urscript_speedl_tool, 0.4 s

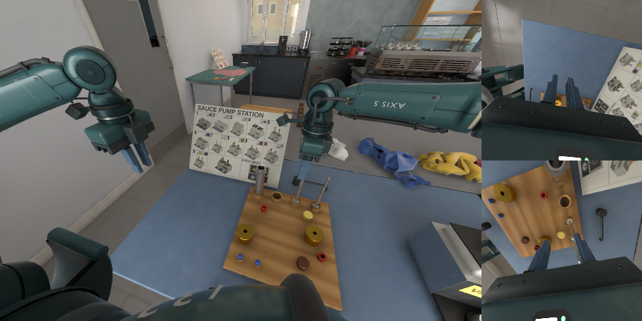R 181 316 352, 0 100 -1, 34 1 94, 46. L -245 258 305, 0 100 0, 34 0 94, 17. Base. Camera 518, 0 63 78, 100 0 0

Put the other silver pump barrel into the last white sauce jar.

speedl(in_tool([0.226, 0.022, 0.015, 0.00, 0.00, 0.00]), a=5) # right
rq_move(148) # right
speedl(in_tool([0.000, 0.000, 0.000, 0.00, 0.00, 0.00]), a=5) # left
rq_move(215) # left
set_base([0.000, 0.000, 0.000])
